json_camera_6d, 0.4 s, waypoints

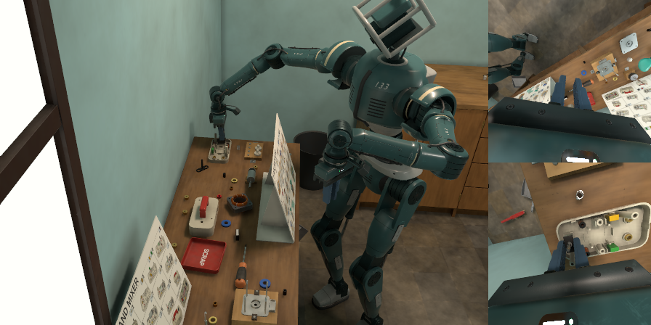R -99 -120 2347, 9 83 55, -7 56 -83, 17. L 242 97 1466, -2 82 57, -76 36 -55, 16. Base. Camera 1275, 2 -82 -56
{"right": {"position": [-0.099, -0.120, 2.347], "rotation": [0.994, -0.032, -0.109, -0.072, 0.557, -0.827], "gripper": 0.017}, "left": {"position": [0.242, 0.097, 1.466], "rotation": [0.652, 0.445, -0.614, -0.758, 0.356, -0.546], "gripper": 0.016}, "base": [0.000, 0.000, 0.000]}

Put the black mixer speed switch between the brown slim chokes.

{"right": {"position": [-0.098, -0.118, 2.348], "rotation": [0.993, -0.038, -0.112, -0.072, 0.555, -0.828], "gripper": 0.032}, "left": {"position": [0.240, 0.097, 1.467], "rotation": [0.652, 0.443, -0.616, -0.758, 0.357, -0.546], "gripper": 0.016}, "base": [0.000, 0.000, 0.000]}
